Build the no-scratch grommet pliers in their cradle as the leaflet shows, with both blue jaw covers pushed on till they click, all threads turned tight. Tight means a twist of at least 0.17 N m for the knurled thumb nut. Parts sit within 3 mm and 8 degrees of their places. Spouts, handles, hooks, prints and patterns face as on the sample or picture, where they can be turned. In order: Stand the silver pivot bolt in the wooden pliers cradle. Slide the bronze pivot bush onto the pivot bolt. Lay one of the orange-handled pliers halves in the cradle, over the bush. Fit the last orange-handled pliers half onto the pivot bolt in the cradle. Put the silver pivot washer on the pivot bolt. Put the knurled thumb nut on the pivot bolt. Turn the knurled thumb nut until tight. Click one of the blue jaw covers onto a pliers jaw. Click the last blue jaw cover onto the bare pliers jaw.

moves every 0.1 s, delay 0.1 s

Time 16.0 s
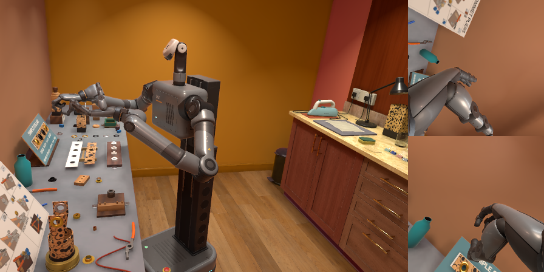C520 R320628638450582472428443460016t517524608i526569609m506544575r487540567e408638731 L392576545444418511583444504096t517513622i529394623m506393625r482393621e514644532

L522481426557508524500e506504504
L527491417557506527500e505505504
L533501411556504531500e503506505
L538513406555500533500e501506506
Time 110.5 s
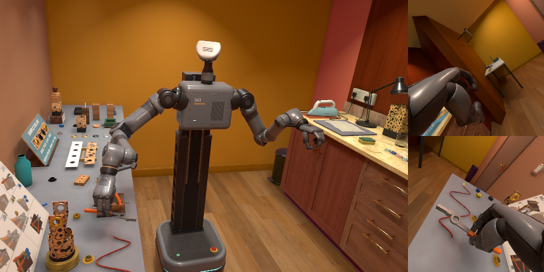C520 R421677499500600496493496400006t517535623i524557625m506556624r487542557e408641613 L642629577525582449464557573014t517475608i526433609m506457575r487460566e605659688

R491500512500482499500
R491500513500482499500
R492499514500482500500
R492500515500482500500
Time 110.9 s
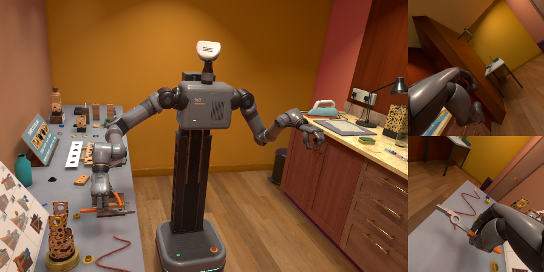C520 R417678505501600496524496403006t517535623i524557624m506556624r486543556e401635619 L642629577525582449464557573014t517475608i526433609m506457575r487460566e605659688

R492500515500481500500
R493499516500481500500
R494499517500482500500
R494500519501482500500
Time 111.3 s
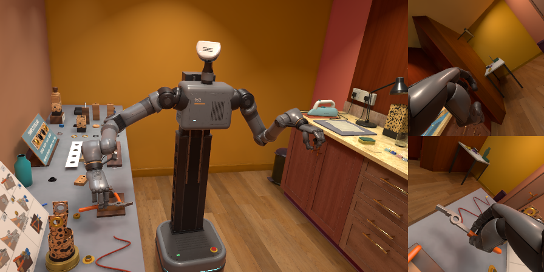C520 R414678512502600497550496414006t517535623i524557624m506556624r486543556e398632622 L642629577525582449464557573014t517475608i526433609m506457575r487460566e605659688

R494500519501481500500
R494499520500481499500
R494499521500482499500
R495500521501482500500
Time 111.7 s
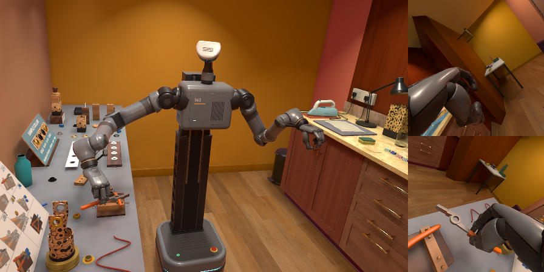C520 R411677520504600497573495431006t517535623i524557624m506556624r486543556e397631624 L642629577525582449464557573014t517475608i526433609m506457575r487460566e605659688

R495500522501481500500
R496499522500481500500
R496500523500482500500
R495500524501482500500
